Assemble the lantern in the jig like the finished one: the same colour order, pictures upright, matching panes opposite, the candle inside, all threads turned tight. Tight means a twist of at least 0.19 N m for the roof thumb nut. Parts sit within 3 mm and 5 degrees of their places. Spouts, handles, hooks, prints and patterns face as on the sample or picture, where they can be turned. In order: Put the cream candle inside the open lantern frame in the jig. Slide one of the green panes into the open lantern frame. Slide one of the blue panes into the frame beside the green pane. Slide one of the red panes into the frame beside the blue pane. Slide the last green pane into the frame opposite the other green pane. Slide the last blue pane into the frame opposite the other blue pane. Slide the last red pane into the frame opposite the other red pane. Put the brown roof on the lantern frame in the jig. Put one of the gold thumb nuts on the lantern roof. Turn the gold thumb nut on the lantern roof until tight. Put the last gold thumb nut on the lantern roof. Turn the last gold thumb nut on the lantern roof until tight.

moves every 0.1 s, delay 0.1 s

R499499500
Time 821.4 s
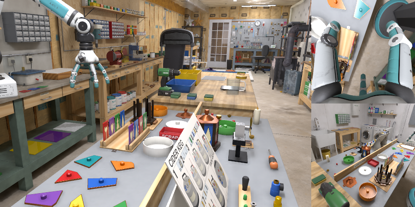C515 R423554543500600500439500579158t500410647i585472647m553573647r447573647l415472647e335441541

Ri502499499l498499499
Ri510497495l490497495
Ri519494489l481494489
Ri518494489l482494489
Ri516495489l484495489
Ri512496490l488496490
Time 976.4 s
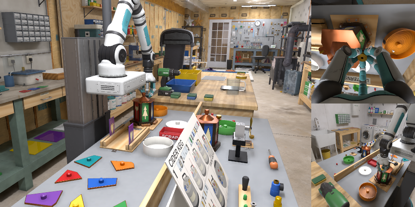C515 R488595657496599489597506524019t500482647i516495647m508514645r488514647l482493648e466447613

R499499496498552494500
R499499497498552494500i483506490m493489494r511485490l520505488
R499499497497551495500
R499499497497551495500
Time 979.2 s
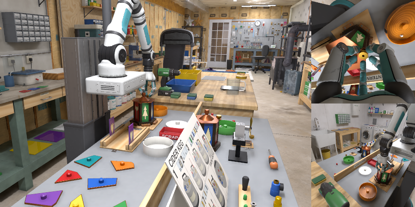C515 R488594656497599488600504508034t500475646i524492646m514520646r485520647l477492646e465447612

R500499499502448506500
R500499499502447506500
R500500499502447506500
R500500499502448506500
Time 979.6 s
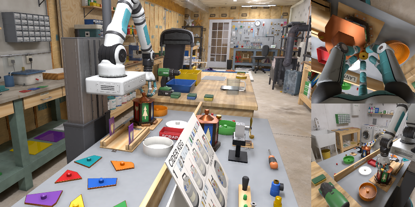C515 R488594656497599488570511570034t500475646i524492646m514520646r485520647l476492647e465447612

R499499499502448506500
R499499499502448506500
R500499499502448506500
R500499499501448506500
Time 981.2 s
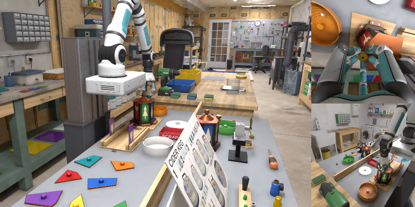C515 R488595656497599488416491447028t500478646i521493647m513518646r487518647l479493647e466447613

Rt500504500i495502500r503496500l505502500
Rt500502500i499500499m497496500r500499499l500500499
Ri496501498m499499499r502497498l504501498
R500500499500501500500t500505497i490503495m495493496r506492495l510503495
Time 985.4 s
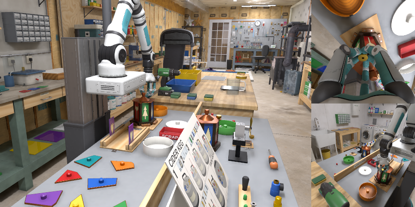C515 R488595656497599489485488402022t500481646i513487646m512514647r497519646l481496648e466447613

Rt500498500i502501500m501502500r497501500l498499500
Rt500494500i508501500m503507500r493505500l493497499
Rt500491500i512501500m504507500r490505500l493496499
Rt500493500i513504500m503506500r491503500l495496499
Rt500498500i507503500l498498500
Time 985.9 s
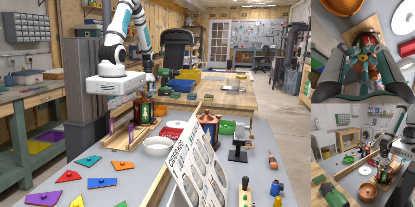C515 R487596656496599488485488402032t500475646i520488646m514519646r491522646l476494646e466447613

Rt500501501i502503501r497499500
Rt500501501
hold
hold
R500495499
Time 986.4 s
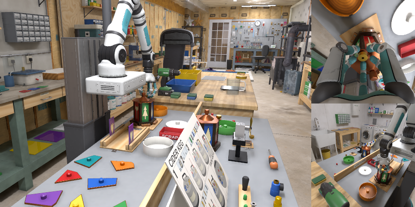C515 R487596656496599488485488402038t500473647i526491647m516522646r485522646l474492646e466447613

R500488499
R503478497500494500500
R508471494500486501500
R522479488500480501500
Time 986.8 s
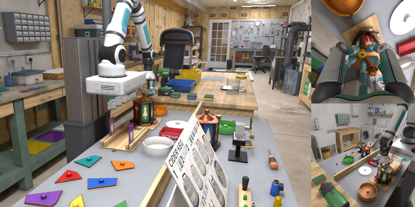C515 R488590656497599488488488401038t500473647i526491647m516522646r484522646l474492646e464445610

R536494482500476501500
R544504478500475501500
R546508477500476501500
R545509477500476500500
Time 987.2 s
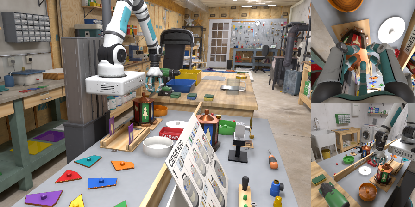C515 R505587648499599488526489404038t500473647i526491647m516522646r484522646l474492646e470444604

R545510477500476500500
R544510477500476500500
R545510478499476500500
R544509478499476500500
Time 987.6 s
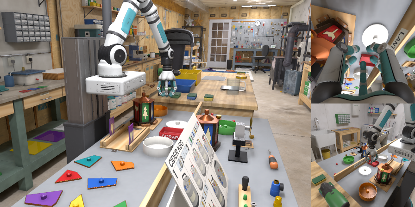C515 R522591640502599488555489417038t500473647i526491647m516522646r484522646l474492646e478447604

R545509478499476500500
R545509477499476500500
R544509477499476500500
R543509478498476500500
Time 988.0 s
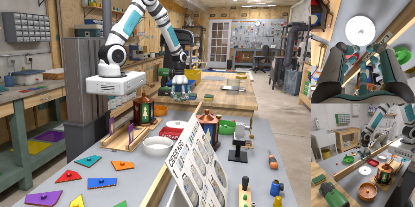C515 R543595630505599488581489442038t500473647i526491647m516522646r484522646l474492646e489452602

R544509478498476500500
R544509478498476500500
R544509478498476500500
R544509478498476500500
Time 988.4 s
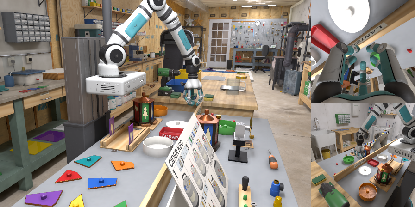C515 R563600621508599488596490475038t500473647i526491647m516522646r484522646l474492646e500458600

R544509477498477500500
R543509477497477500500
R543509478497476500500
R543509478497476500500
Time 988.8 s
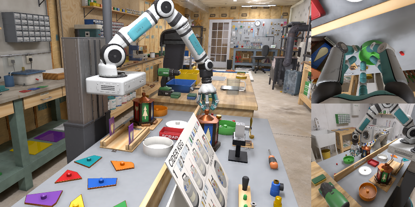C515 R583604611511599488599491511038t500473647i526491647m516522646r484522646l474492646e511467596

R544509478497477500500
R544509478497477500500
R543509478496476500500
R543509478496476500500
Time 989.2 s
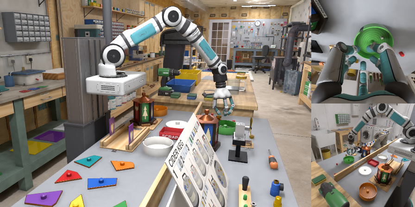C515 R605609601514598488587494549038t500473647i526491647m516522646r484522646l474492646e523482590

R543509478496476500500
R543508478496477500500
R543508478496478500500
R536507481497480500500
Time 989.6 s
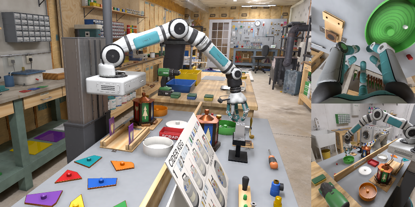C515 R623613592516598488567498574038t500473647i526491647m516522646r484522646l474492646e529494587

R528506485497484500500
R518502491498490499500
R509501495499495499500
R503499497
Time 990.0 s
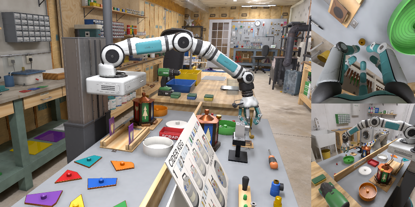C515 R636616586518598488548502588038t500473647i526491647m516522646r484522646l474492646e534508583

hold
hold
hold
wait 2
R498498500
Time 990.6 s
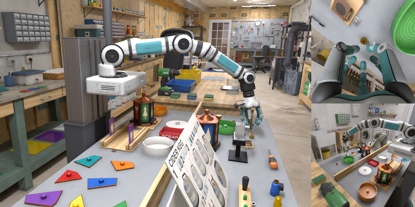C515 R637616585519597488546502589038t500473647i526491647m516522646r484522646l474492646e534510583

R497498500
R498498500500499500500
hold
R498498499500500500500
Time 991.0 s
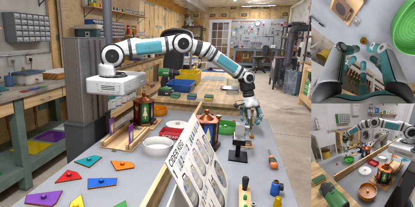C515 R637616586519597488546502589038t500473647i526491647m516522646r484522646l474492646e534509583

R498498499
hold
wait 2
R499503498501498501500
R498509496501496502500
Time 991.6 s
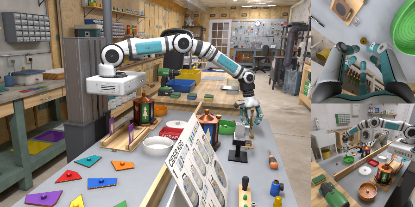C515 R637616586519597488546502589038t500473647i526491647m516522646r484522646l474492646e534509583

R498517492502492504500
R498524490504489505500
R498525491504490505500
R498522494503493503500
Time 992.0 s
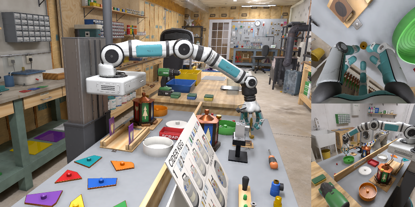C515 R637624583514599493535501594038t500473647i526491647m516522646r484522646l474492646e535518580

R499519497
R498516498t500502500i498501500m499499500r500499500l501500500
R498511499t500505500i495502500m497496500r502497500l504501500
R499505499t500505500i495502500
